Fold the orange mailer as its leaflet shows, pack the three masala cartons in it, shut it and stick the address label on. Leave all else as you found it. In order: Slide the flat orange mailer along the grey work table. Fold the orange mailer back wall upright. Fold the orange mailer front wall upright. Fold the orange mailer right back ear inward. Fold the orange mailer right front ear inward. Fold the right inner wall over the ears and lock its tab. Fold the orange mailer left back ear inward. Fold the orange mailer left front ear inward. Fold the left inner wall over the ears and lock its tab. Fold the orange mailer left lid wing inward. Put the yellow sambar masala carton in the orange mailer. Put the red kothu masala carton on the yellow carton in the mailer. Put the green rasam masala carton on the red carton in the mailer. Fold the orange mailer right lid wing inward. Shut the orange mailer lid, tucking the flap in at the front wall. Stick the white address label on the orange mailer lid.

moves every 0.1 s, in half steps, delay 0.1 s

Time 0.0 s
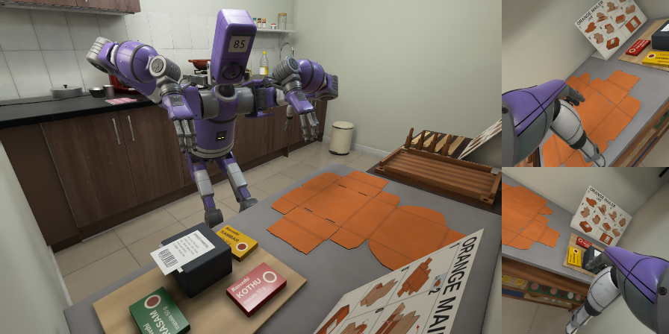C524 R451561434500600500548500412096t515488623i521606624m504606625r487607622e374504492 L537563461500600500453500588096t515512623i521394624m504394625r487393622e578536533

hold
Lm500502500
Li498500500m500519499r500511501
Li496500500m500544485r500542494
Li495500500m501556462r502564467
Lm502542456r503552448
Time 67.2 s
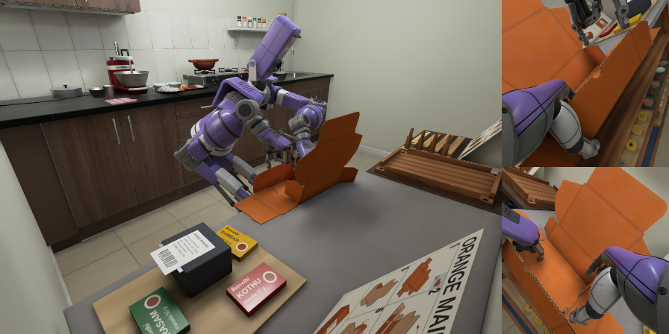C524 R521589450507600496589492456049t515503625i515591625m506543575r490540566e440590477 L551613480502599483483517597045t515492622i513408625m506456569r490459561e581570579

R448504456501482501500
R456514484500476500500
R469528528499470496500
R484548538497470491500
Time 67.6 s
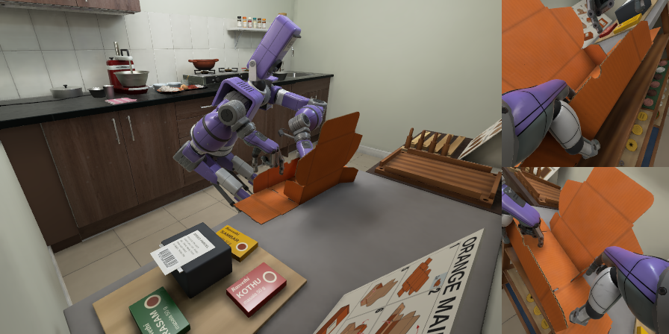C524 R511591446508600498595492471049t515503625i515591625m506543575r490540566e438595483 L551613480502599483483517597045t515492622i513408625m506456569r490459561e581570579

R500562520497476491500
R520554489500480494500
R540530461501484499500
R560510452
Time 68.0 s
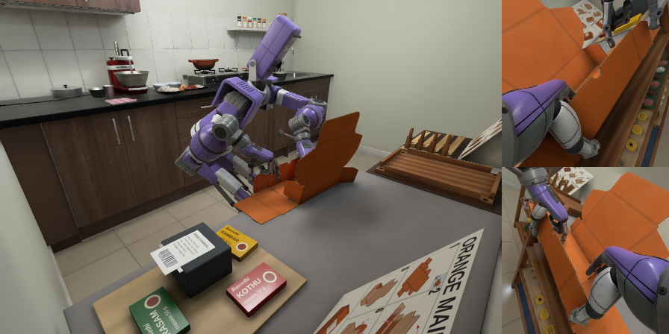C524 R512601449514599498598486487049t515503625i515591625m506543575r490540566e438601488 L551613481502599483483517597045t515492622i513408625m506456569r490459561e581570579

R575502460500506500500
R581502479499520501500
R579504498500530506500
R565504512501532504500t499502500
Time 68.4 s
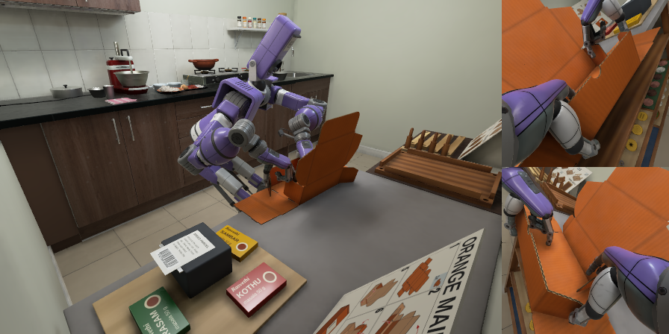C524 R528602442511599498598488481051t515501624i515591625m506543574r490540566e445593476 L551613480502599484483517597045t515492622i513408625m506456569r490459561e581570579

R544504519501528504500t500503500
R527504521500524503500
R522504523501524504500
R517504528504528504500
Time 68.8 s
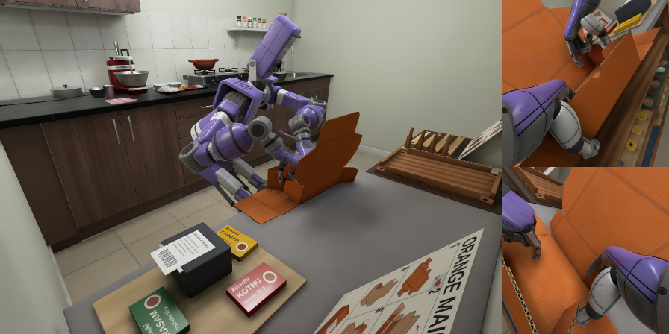C524 R536602446507600497592492462049t514503624i515591625m506543574r490540566e447590472 L551613480502599484483517597045t515492622i513408625m506456569r490459561e581570579

R508504540504532507500
R495506541504530507500
R488506534504524507500t501500500
R490506521506516506500
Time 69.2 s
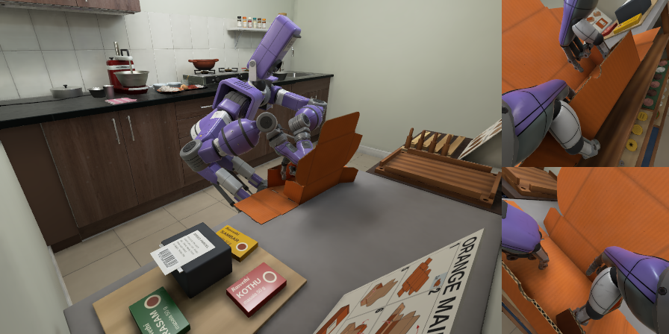C524 R537603454502600498582497443048t514504624i515591625m506543574r490540566e448588471 L551613480502599483483517597045t515492622i513408625m506456569r490459561e581570579

hold
Rt502498500
Rt503497500
Rt503496500
Rt504495500
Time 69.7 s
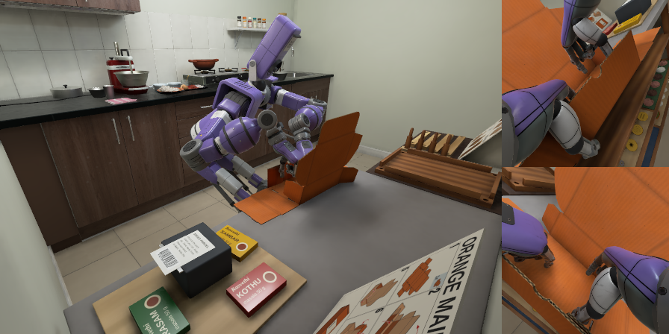C524 R536603456500600500579500439048t514504625i515591625m506543574r490540566e448587470 L551613480503599483483517597045t515492622i513408625m506456569r490459561e581570579

hold
Rt504495500
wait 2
R507472484497496497500t504495499
R512440466494492494500t505495499
R512422446496484493500
R502424436497478494500t501499500
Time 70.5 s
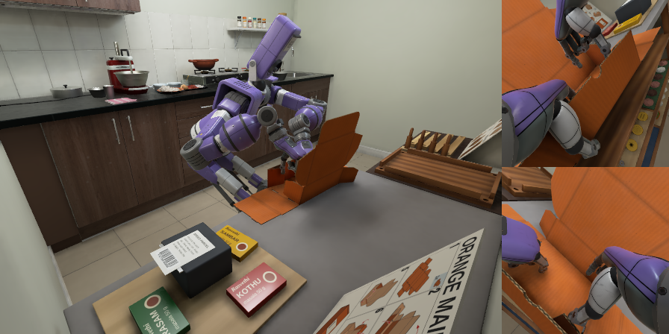C524 R537597453502600498581497441051t517500624i515591625m506543574r490540566e450584468 L551613480503599483483517597045t515492622i513408625m506456569r490459561e581570579

R469444443504488496500t498502500
R438466454513500502500t497503500
R425478456514508506500t497503500
R427482451511512506500
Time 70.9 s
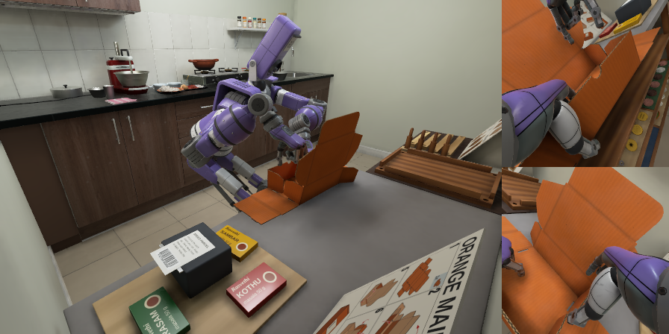C524 R529583441504600503585498448051t516501624i515591625m506543575r490540566e451583467 L551613480502599483483517597045t515492622i513408625m506456569r490459561e581570579

R434486442506514506500
R442488433501514507500
R457490422497514508500
R477494416494514511500
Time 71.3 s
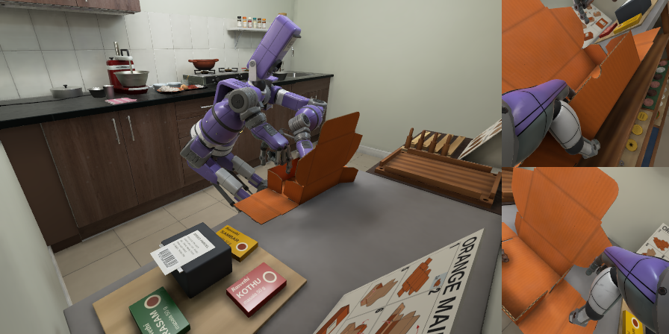C524 R515579428501600507580503440050t515502624i515591625m506543575r490540566e450581467 L551613480502599483483517597045t515492622i513408625m506456569r490459561e581570579

R510500419496508510500
R541502434499502510500
R557502481503500511500
R555498527506500511500
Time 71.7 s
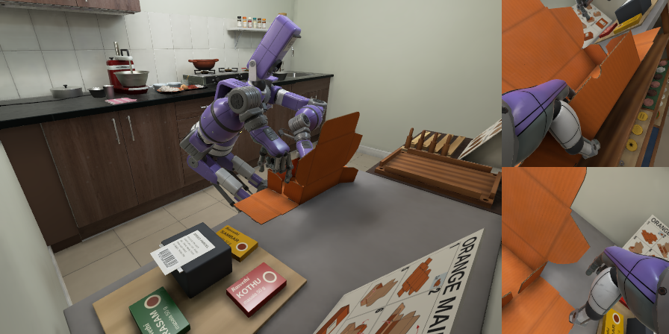C524 R518578414494600506577508436050t515502624i515591625m506543575r490540566e453568461 L551613480502599483483517597045t515492622i513408625m506456569r490459561e581570579

R514494554506500509500
R473492561506502506500
R456498555504502504500
R463504542
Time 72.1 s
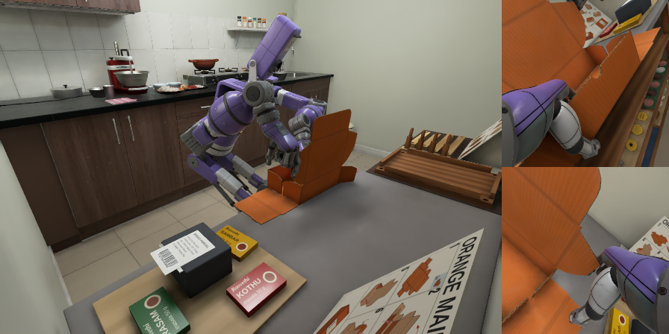C524 R518577426489599509576515436050t515502624i515591625m506543575r490540566e452571463 L551613480502599483483517597045t515492622i513408625m506456569r490459561e581570579

R479506524
R490504501i500498500
R478502466499498499500i500497500
R458504440494496494500t500497500i501500500
